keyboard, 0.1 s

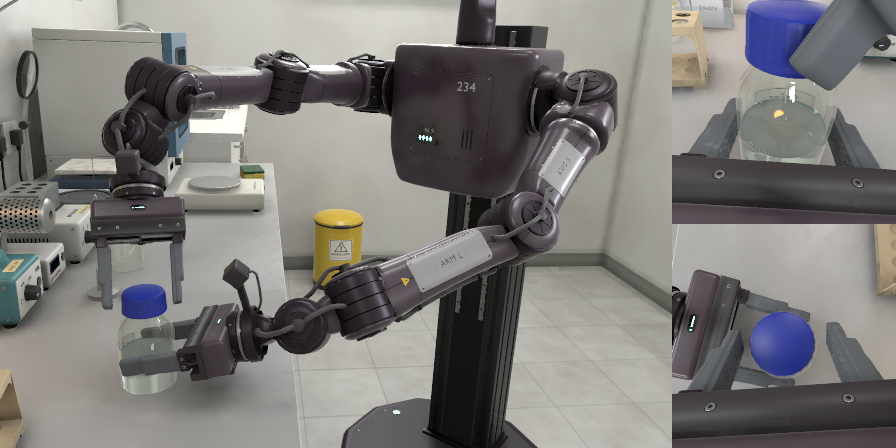R -227 313 679, 15 84 -53, -96 -1 -29, 70. L -232 388 680, -98 20 2, 2 0 100, 68. Camera 436, 1 30 95, 100 -3 0

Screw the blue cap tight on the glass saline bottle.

R> q3 L> x10
